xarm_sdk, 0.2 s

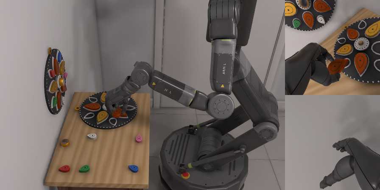R 548 -41 1312, 62 76 -19, 78 -61 11, 96, tips 15 -12 123, 21 106 124, 4 106 125, -13 107 122, -28 104 102. L 369 426 843, 0 1 -100, -97 -23 0, 21, tips 15 -21 124, 15 -70 125, 7 -45 63, -10 -41 57, -22 -41 51. Base. Camera 0 1349 1685, 21 -76 -61, -96 -27 0
right.set_servo_cartesian([547.6, -41.4, 1312.3, 150.1, -77.0, 81.1])
right.set_gripper_position(850)
right.move_thumb(15.0, -12.0, 123.1)
right.move_index(21.1, 105.6, 124.2)
right.move_middle(4.0, 106.3, 125.3)
right.move_ring(-12.5, 106.7, 121.6)
right.move_little(-28.2, 104.4, 102.2)
left.set_servo_cartesian([369.1, 425.8, 842.8, 179.9, 0.4, -76.7])
left.set_gripper_position(189)
left.move_thumb(15.1, -20.8, 124.3)
left.move_index(15.3, -69.6, 125.1)
left.move_middle(6.8, -44.7, 62.8)
left.move_ring(-10.3, -41.2, 56.6)
left.move_little(-21.5, -40.9, 51.4)
base.move(0.0, 0.0, 0.0)

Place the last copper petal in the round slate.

right.set_servo_cartesian([547.9, -41.3, 1312.2, 150.1, -77.0, 81.0])
left.set_servo_cartesian([384.3, 365.2, 836.9, 180.0, -0.1, -99.2])
left.set_gripper_position(57)
left.move_thumb(16.2, -35.9, 121.2)
left.move_index(17.1, -55.1, 121.3)
left.move_middle(6.8, -44.7, 62.6)
left.move_ring(-10.1, -43.1, 55.7)
left.move_little(-21.1, -40.9, 51.2)
base.move(0.0, -0.2, 0.0)
